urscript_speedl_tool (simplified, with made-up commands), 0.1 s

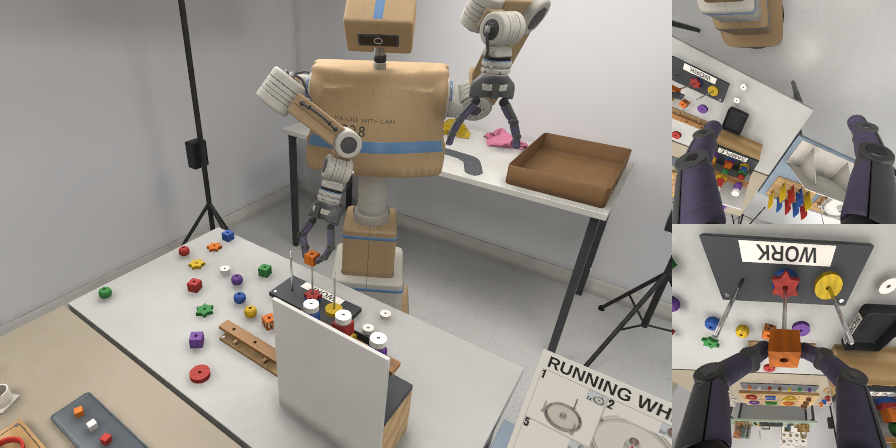R -53 666 1008, -26 90 -35, 81 0 -59, 24, tips 0 -20 145, 0 20 146. L 338 346 1002, -1 100 -3, 99 0 -11, 126, tips 0 75 146, 0 -74 147. Base. Camera 1630, 1 49 87, 100 -1 0

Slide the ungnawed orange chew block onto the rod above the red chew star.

right: speedl(in_tool([0.089, 0.005, 0.185, 0.00, 0.00, 0.00]), a=5)
right: rq_move(236)
right: set_thumb([0.000, 0.000, 0.000])
right: set_index([0.000, 0.000, 0.000])
left: speedl(in_tool([0.000, 0.000, 0.000, 0.00, 0.00, 0.00]), a=5)
left: rq_move(0)
left: set_thumb([0.000, 0.000, 0.000])
left: set_index([0.000, 0.000, 0.000])
set_base([0.000, 0.000, 0.00])
